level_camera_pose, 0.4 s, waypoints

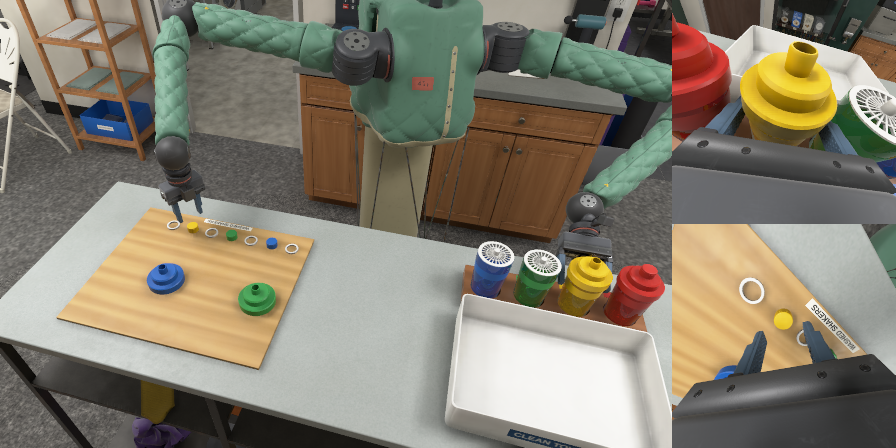R -416 911 1039, 1 100 0, 76 -1 65, 52. L 603 870 748, -23 34 -91, -97 0 25, 92. Base. Camera 987, 1 67 74, 100 -1 0
R396728510501600500576499565052 L651717437477534409403500525092 B500500500

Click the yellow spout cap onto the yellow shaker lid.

R395729510500600500576500565052 L651718437476534409403500525092
